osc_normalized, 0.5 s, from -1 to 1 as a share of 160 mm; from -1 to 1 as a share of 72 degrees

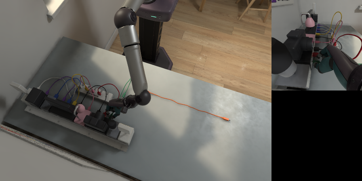R 745 69 835, 54 -13 -83, -22 -98 1, 0, tips 12 39 122, 16 59 125, 7 45 63, -10 43 56, -22 42 51. Base. Camera 969 316 1797, -39 -17 -90, -37 93 -1

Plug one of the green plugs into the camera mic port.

[0.017, -0.007, -0.004, 0.002, 0.002, 0.045, 1.00, 0.005, -0.006, 0.005, 0.000, 0.000, 0.000, 0.000, 0.000, 0.000, 0.000, 0.000, 0.000, 0.000, 0.000, 0.000, 0.000, 0.000, 0.000]
